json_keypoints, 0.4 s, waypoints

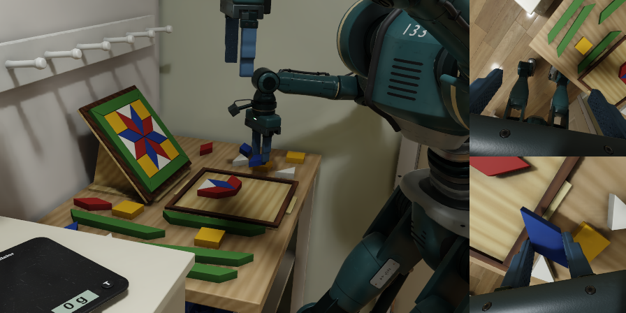R 232 -456 67, 0 0 -100, 31 -95 0, 37. L 415 38 414, 0 0 -100, 0 -100 0, 110. Base. Camera 597 877 567, -20 -92 -35, -98 20 4
{"right": {"points": [232.6, -455.9, 187.0, 223.6, -428.9, 67.0, 241.4, -483.2, 67.0]}, "left": {"points": [414.6, 38.1, 534.5, 414.7, -26.8, 414.4, 414.6, 103.2, 414.5]}, "base": [0.0, 0.0, 0.000]}

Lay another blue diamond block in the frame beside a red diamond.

{"right": {"points": [279.5, -368.6, 177.0, 271.5, -342.6, 57.1, 287.7, -393.8, 56.9]}, "left": {"points": [414.7, 38.1, 534.6, 414.8, -26.9, 414.6, 414.7, 103.1, 414.6]}, "base": [-0.1, -0.2, 0.000]}
